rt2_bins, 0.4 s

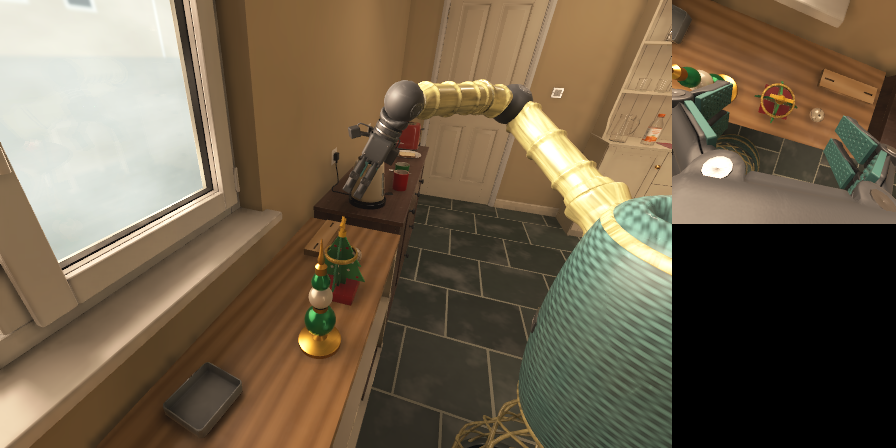R 667 -11 367, 37 13 -92, 35 -94 1, 112. Camera 264 637 665, 51 -71 -48, -80 -60 4

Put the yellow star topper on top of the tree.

1 128 128 128 128 128 128 0
